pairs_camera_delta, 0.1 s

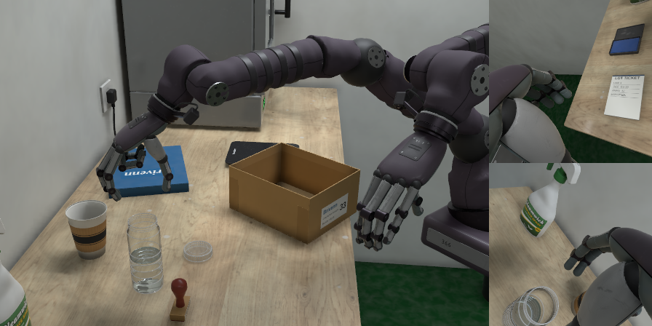R -199 50 1107, 0 90 43, -95 13 -28, 80, tips 15 -6 140, 24 89 141, 6 89 140, -8 32 70, -22 32 63. L 235 95 910, 0 91 42, 78 -26 56, 114, tips 15 24 137, 21 -109 141, 4 -109 141, -13 -110 136, -28 -111 118. Camera 1624, 0 -91 -43

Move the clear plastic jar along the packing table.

R: position x=+0 y=+24 z=+11 rotation rx=+0.0 ry=+0.0 rz=-0.1 grip=-1 thumb thumb_x=+0 thumb_y=+1 thumb_z=+0 index index_x=+0 index_y=+0 index_z=+0 middle middle_x=+0 middle_y=+0 middle_z=+0 ring ring_x=+0 ring_y=+0 ring_z=+0 little little_x=+0 little_y=+0 little_z=+0 | L: position x=+0 y=+0 z=+0 rotation rx=+0.0 ry=+0.0 rz=+0.1
